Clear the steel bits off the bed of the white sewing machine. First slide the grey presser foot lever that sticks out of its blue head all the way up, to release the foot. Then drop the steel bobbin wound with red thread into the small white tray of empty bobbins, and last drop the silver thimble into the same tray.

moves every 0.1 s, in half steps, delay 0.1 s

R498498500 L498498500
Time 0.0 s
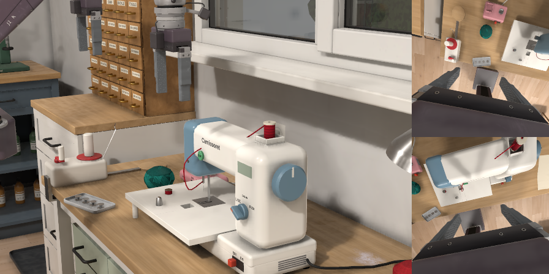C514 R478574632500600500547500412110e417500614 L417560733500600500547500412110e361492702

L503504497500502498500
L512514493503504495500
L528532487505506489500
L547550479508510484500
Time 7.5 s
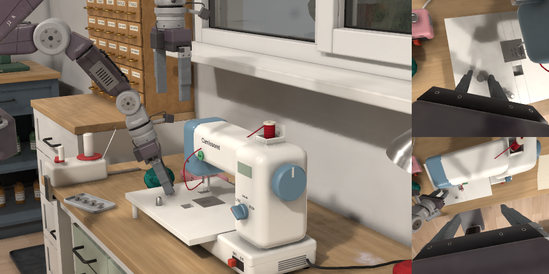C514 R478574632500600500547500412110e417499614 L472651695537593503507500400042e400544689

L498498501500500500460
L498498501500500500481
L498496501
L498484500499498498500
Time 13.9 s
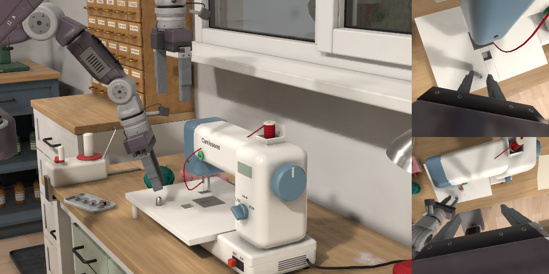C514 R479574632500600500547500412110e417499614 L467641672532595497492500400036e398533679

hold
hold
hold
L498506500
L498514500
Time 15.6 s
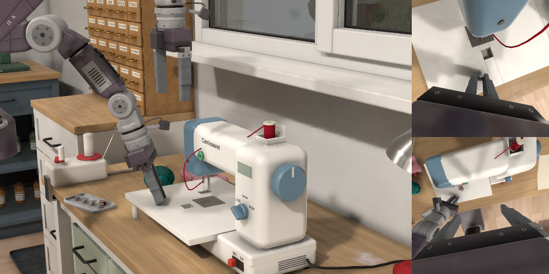C514 R478574632500600500547500412110e417500614 L467650672533594497491500400015e399541678

L498496501
L498486501499498498500
L495470503497496497500
L483452516497490495500
L468442535495484495500
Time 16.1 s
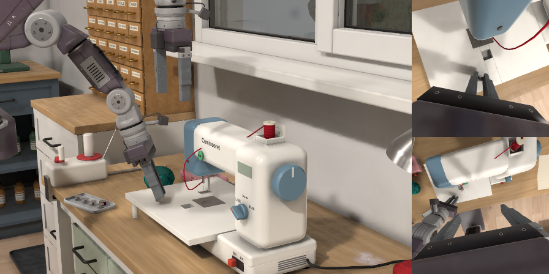C514 R479574632500600500547500412110e417500614 L466644673535594497495499400015e398534679

L446458557494478500500
L430480573495472505500
L424494582497470505500
L423500584497470505500
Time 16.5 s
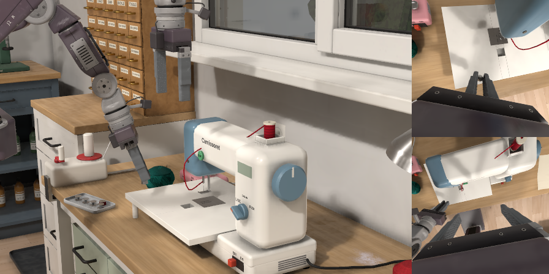C514 R478574632500600500547500412110e417500614 L453638687535594500514495401015e393522686

L423502584499468506500
L421500585499466506500
L420500587499466504500
L418504588501466502500
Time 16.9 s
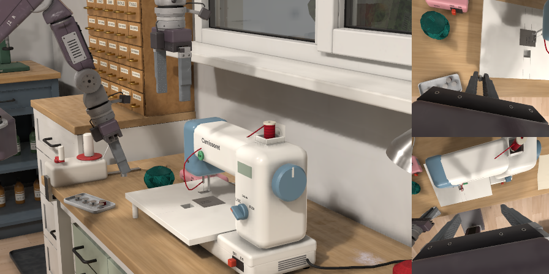C514 R478574632500600500547500412110e417500614 L438638704532595506537494407015e389516695

L418512588501464502500
L420518587503462503500
L424536582505462503500
L430554571506466501500
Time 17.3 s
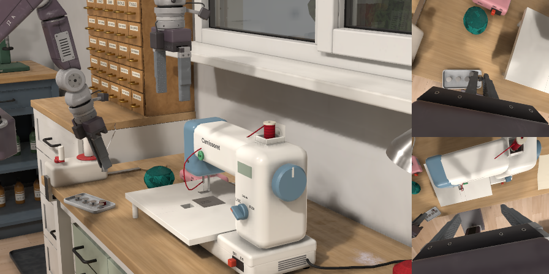C514 R478574632500600500547500412110e417500614 L422642722527595515561495421015e386516705

L450570551508474502500
L470578529507482504500
L486564513
L495542503504496501500
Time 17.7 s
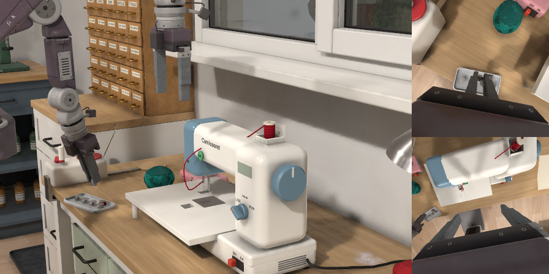C514 R478574632500600500547500412110e417500614 L415657730523595522571499430015e391529711

L496520499
hold
hold
hold
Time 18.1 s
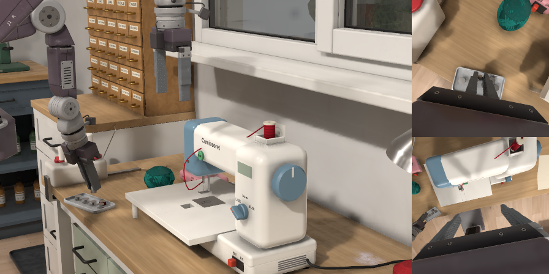C514 R478574632500600500547500412110e417499614 L415659730523594524572500430015e392532711

hold
L500506500
L499514498
L499520498
L499524498498502500500
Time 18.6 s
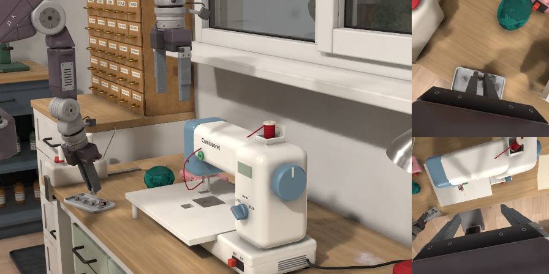C514 R478574632500600500547500412110e417500614 L415662730522595524572500430015e393535711

L498522500
L498516500
L498508500
hold
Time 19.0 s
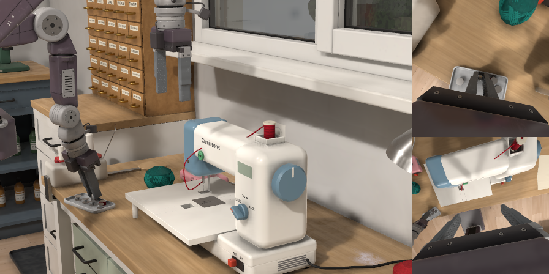C514 R478574632500600500547500412110e417500614 L415666730523595523571500430015e394538712

hold
L498498500500500500513
hold
hold
hold
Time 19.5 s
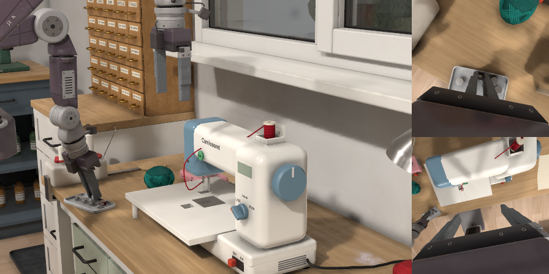C514 R478574632500600500547500412110e417500614 L415666730523595523571500430028e394538712

L500496500
L500484500500500498500
L498468500
L498440500503500497500
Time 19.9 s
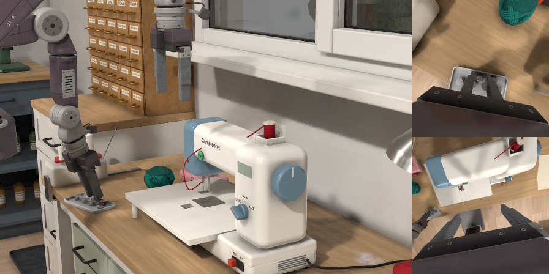C514 R478574632500600500547500412110e417500614 L415664730523595523571499430028e393535711

L500416500503500495500
L500406500504500493500
L500410500504500491500
L500430500502500492500
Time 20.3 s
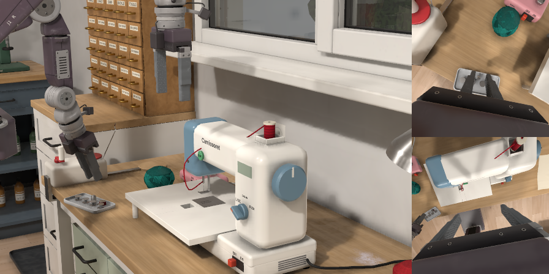C514 R478574632500600500547500412110e417500614 L415647730528593525571498430028e387518708

L498456501501500496500
L498480501
hold
L500498500500500498500
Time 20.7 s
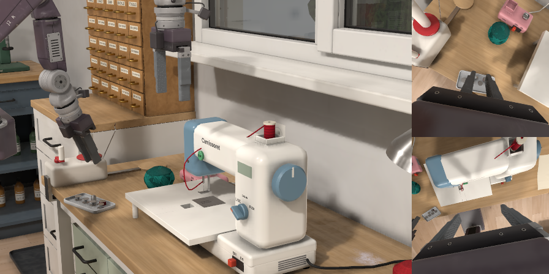C514 R478574632500600500547500412110e417500614 L415639730530592526571497430028e384513707

hold
hold
hold
hold
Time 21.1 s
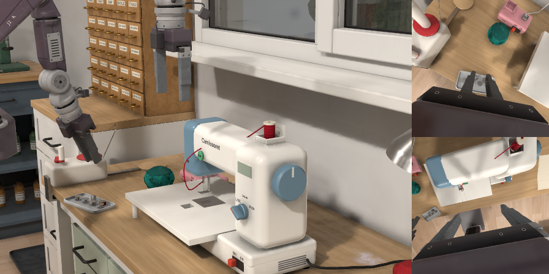C514 R478574632500600500547500412110e417500614 L416638730531591526571496430028e384514707

hold
hold
hold
hold
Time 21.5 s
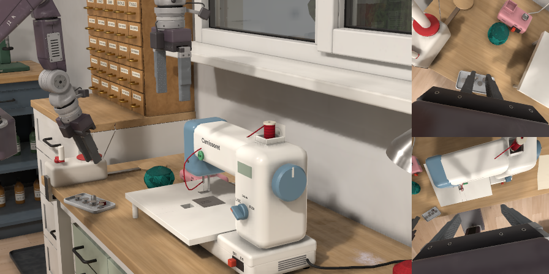C514 R478574632500600500547500412110e417500614 L416638730531591526571496430028e384514707

hold
hold
hold
hold
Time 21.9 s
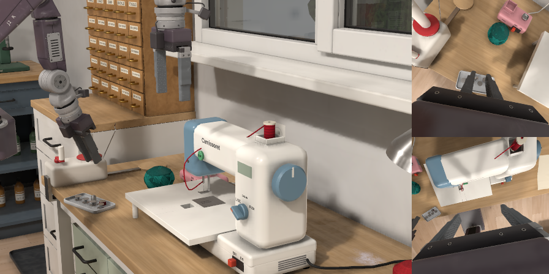C514 R478574632500600500547500412110e417500614 L416638730531591526571496430028e384514707

done
